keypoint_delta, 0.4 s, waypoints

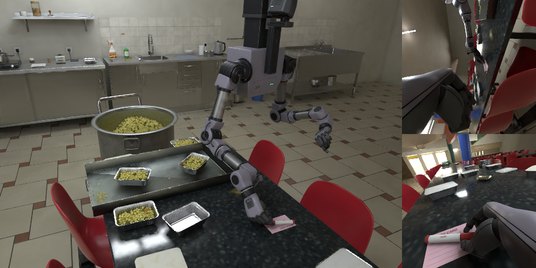R 311 823 971, 67 74 -6, -17 7 -98, 7, tips 15 31 124, 22 61 126, 5 45 63, -12 43 56, -28 40 51. L 680 666 1344, 24 57 -79, 85 27 45, 0, tips 21 -44 80, 20 -47 124, 5 -43 75, -11 -40 66, -27 -38 60. Base. Camera 1599, 1 40 92, 100 -1 0

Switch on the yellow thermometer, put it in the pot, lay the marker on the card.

R500500500501500505499500496t500498499i500501500m500500500r500500500l500500500 Lt500500500i500500500m500500500r500500500l500500501
